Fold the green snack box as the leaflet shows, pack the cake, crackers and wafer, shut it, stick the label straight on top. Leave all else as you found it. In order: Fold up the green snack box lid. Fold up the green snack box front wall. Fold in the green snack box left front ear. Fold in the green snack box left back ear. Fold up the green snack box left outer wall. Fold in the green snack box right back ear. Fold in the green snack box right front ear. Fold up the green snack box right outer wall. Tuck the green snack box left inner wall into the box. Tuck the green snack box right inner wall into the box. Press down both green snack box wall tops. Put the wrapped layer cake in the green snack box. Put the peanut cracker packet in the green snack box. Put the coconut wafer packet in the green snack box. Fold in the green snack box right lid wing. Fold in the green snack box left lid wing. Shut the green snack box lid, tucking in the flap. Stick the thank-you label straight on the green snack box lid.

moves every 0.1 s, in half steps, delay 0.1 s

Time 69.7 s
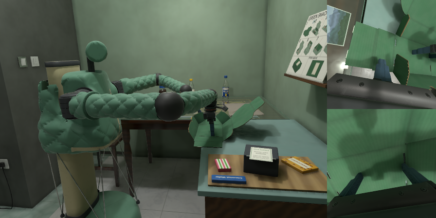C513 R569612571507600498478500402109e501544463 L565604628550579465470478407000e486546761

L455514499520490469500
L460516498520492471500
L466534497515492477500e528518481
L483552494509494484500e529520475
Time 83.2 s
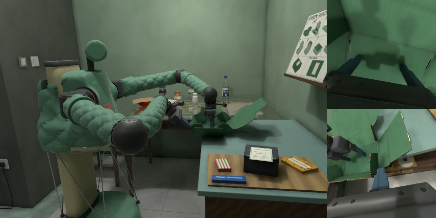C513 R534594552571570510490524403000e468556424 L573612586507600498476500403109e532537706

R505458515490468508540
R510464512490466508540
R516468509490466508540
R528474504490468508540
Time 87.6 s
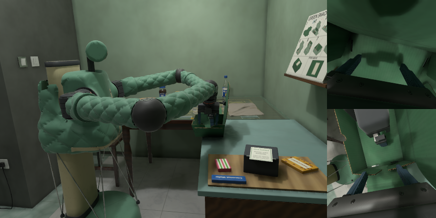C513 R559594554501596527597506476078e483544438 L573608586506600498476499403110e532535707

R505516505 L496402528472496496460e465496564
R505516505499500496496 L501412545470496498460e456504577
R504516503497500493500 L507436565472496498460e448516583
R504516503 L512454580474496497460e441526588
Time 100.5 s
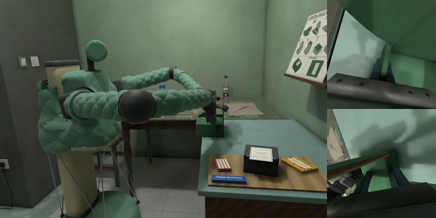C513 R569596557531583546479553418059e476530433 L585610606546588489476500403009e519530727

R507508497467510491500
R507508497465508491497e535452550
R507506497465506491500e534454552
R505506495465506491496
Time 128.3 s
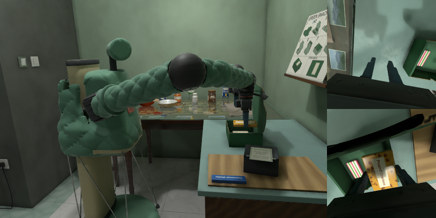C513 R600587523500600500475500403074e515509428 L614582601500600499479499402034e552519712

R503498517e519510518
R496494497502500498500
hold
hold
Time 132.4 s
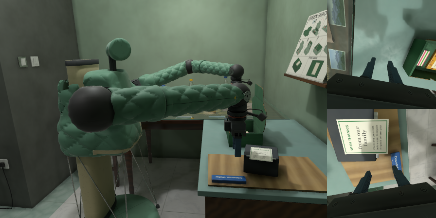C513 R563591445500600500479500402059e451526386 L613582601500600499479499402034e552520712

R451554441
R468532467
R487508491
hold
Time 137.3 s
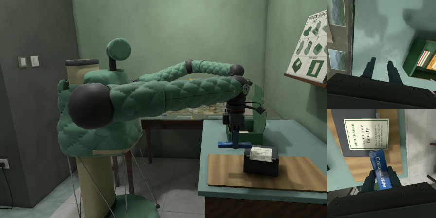C513 R565583451499600500480500402035e455523388 L614582601500600499479499402034e552520712

R566496579e603476545
R563496582500502498500e600480549
R561498584e599484553
R552500588e593488554
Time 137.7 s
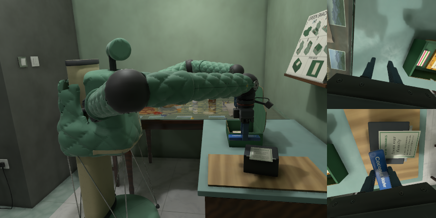C513 R580583468499600500480500402035e475516397 L614582601500600499479499402034e552519712

R542502594e591492555
R533500597e583492556
R527502597e580490559
R525504599e579496561
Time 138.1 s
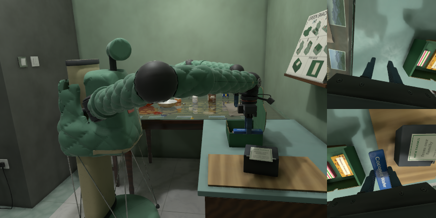C513 R590584488500600500479500402035e493513408 L614582601500600499479499402034e552519712

R527502597e577500563
R527504599e578500569
R525504597e574502570
R525502597e571504572
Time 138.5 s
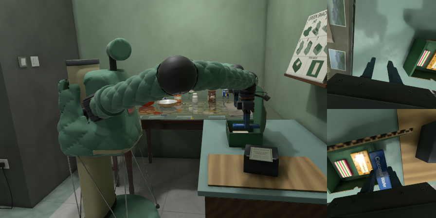C513 R596586510499600500479500402035e508510421 L614582601500600499479499402034e552519712

R523502590e565506570
R513500556
hold
hold
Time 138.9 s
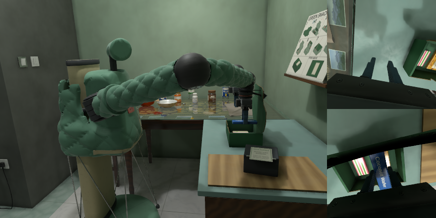C513 R601587529500600500479500402035e519509434 L614582601500600499479499402034e552519712

hold
R498498500
hold
hold
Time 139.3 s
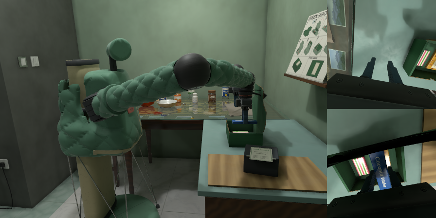C513 R601587528500600500479500402035e520510434 L614582601500600499479499402034e552519712

R498498498
hold
R498498498
hold
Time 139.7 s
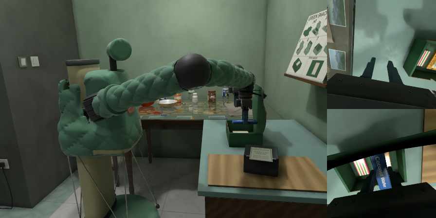C513 R601587528500600500479500402035e520510434 L614582601500600499479499402034e552519712

hold
R498538498
R498578498e522546504
R496586497e523548507
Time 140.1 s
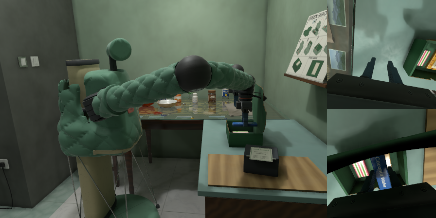C513 R601593528500600500479500402035e520511433 L613582601500600499479499402034e552519712

R498564498e521542508
R496544499e515530507
R496528499500500498513
R498512500
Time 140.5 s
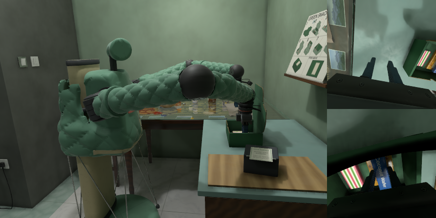C513 R601607528500600500479500402035e523518434 L614582601500600499479499402034e552519712

R498502500500500500500
hold
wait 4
R496496497
hold
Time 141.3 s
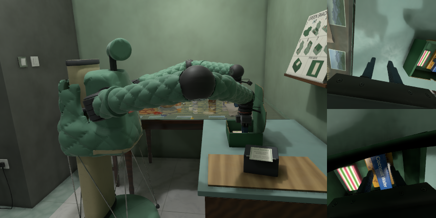C513 R601608528500600500479500402048e523519434 L614582601500600499479499402034e552519712

hold
hold
R498494498 L498494498
R498484498e507498506 L498484498e510494490
R498472500e509484506 L496472499e508480489
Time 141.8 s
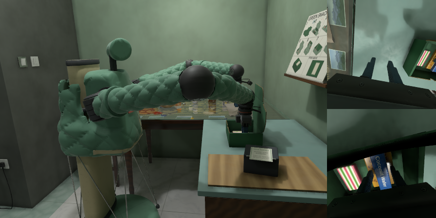C513 R601607528500600500479500402048e523519433 L614581601500600499479499402034e552519712

R496458499e509474506 L496458499e508468491
R496450499e507468506 L496450499e508462489
R498446498e507464507 L498444498e508460489
R498452498e509470508 L498450498e508466489
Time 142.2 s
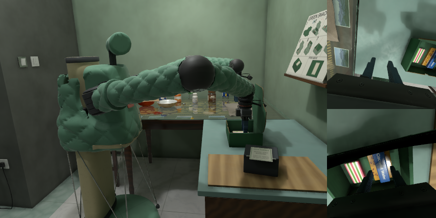C513 R601597528500600500479500402048e523509433 L614571601500600499479499402034e552509712

R498458500e509474506 L498460500e510468490
R498458500e509472506 L498460500e510466490
R498456500e509466508 L498454498e510462490
R498452498e509464508 L496450497e508460489
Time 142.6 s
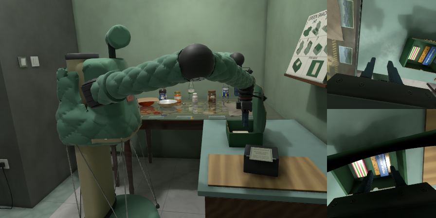C513 R601589528500600500479500402048e523502433 L614563601500600499479499402034e552503712

R496454497e509468508 L496454499e508464489
R496458499e509474506 L496458499e510468490
R498460500e511472508 L498460498e511466488
R498458498e509470508 L498458498e511464488
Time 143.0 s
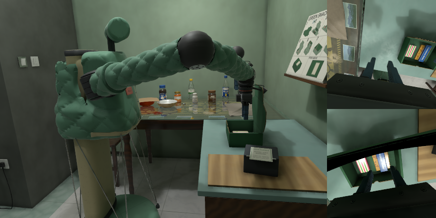C513 R601579528500600500479500402048e523493433 L614553601500600499479499402034e552494712

R498458498e509472508 L498458500e510466490
R498460500e511472508 L496460499e510466490
R498468500e513474509 L496468497e511468488
R496486499e511492508 L496484497
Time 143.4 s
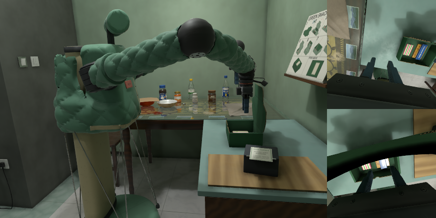C513 R601571528500600500479500402048e523484433 L614545601500600499479499402034e552484712

hold
L498496500
hold
hold
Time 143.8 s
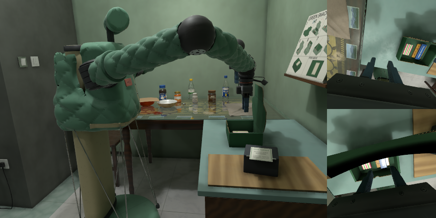C513 R601571528500600500479500402048e523482433 L614545601500600499479499402034e552482712

R495494495500498498497 L496496497500498502500
R494496480504486493500 L498500487494490509500
R491500464508474489500 L502504478488480518500
R489502455511470486500 L503504474485476522500
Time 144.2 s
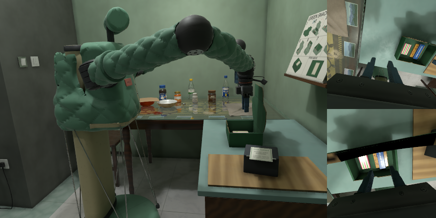C513 R601570525503600502487502401045e521482431 L614545599495600496484495401034e552483711

R489500455509468486497 L503504474485476522500
R488498457509468486500e462524456 L503504476485476522500
R488500459509468486500e460526455 L504506478485476523500
R488500457509468486500e458532455 L505504476485476523500
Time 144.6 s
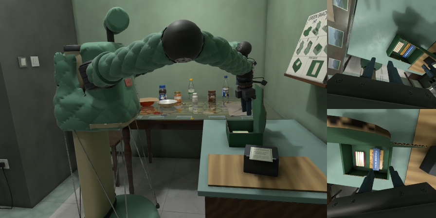C513 R599571516512599511512510401042e511487419 L615547594480596482505483402034e555487709

R488500457509468486496e458534457 L503502474485476522500
R488500457509468486500e457536459 L504500472485476522500
R488498457509468486500e457538461 L506500471485476522500
R486498456511468486500e455536462 L506500473485476522500
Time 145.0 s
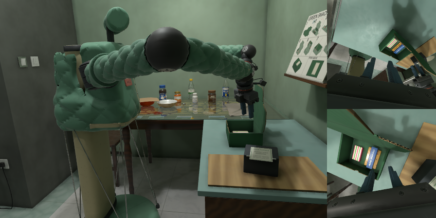C513 R597572506519596522537513408038e499492408 L617548589468589467526475407034e557492708

R486502458511466486497 L506498473483476523500
R490500461509468486500 L505496476483476521500
R495498464509468486500 L504496478485476522500
R499498467509468486500 L504494478485476523500e511522488
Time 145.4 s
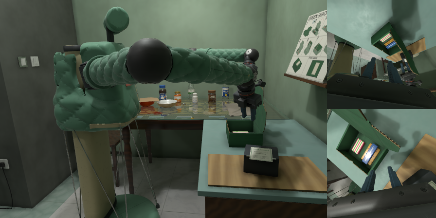C513 R595572497522591534561514422035e488499399 L618548583462578451548471417034e558497708

R504498472509468484500 L504494478485476522500e508522491
R511500474509468484500 L507494477485474522500
R518500479509468486497 L507492477485476522500
R526500483509468486500e517532507 L508492479483476523500
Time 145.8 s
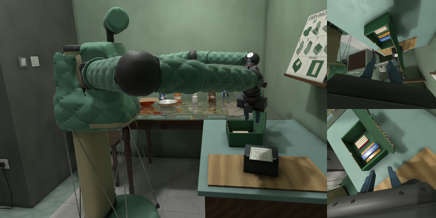C513 R597573491523586546580511440035e481506394 L620547577460565436567473431034e558502708

R531500488509468486500e522530511 L508494479483476523500e505544497
R536498491509468486500 L509492477485474523500e505560497
R538500491509468486500e526526511 L507492477485474522500e503568496
R540498494509468486500e540540522 L506490479483476521500e503566495
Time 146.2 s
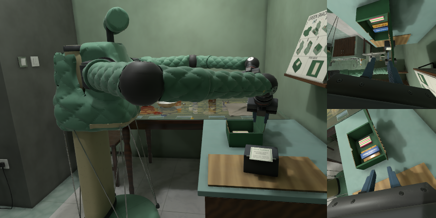C513 R605574488518579558594504465032e484513396 L623546572464549420584480450034e557513710

R538496495509470486500e542546525 L508490479483476523500e501566494
R521500496506482491500 L509492477485476523500e502570490
R506498499503494496500 L509490477485476522500e500564492
L508490479485476522500e498564491
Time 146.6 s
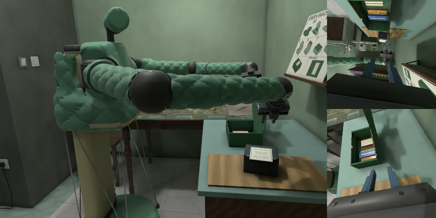C513 R611574487514575564598499479032e488518398 L625545567471535411593490466034e556523711

R496496501 L508492481486476520500e498558491
L504494489489486512500e500540490
L501496496
hold
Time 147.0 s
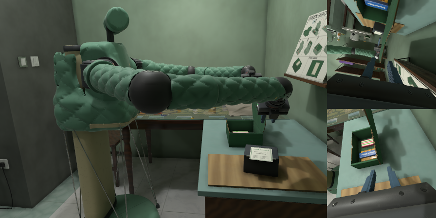C513 R611573487514575564598499479032e488518398 L627544564480524405598499479034e554533712

hold
hold
Le511490488
Le512470490
